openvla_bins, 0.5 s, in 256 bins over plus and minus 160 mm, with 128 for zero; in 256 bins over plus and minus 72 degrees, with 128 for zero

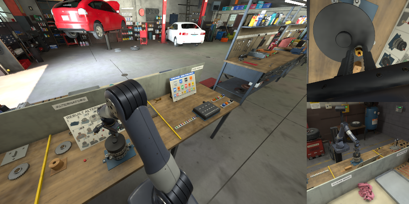R -267 224 710, -1 77 63, -91 -26 31, 22. Base. Camera 821, 0 -78 -63

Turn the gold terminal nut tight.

117 133 122 128 128 128 49 128 128 128
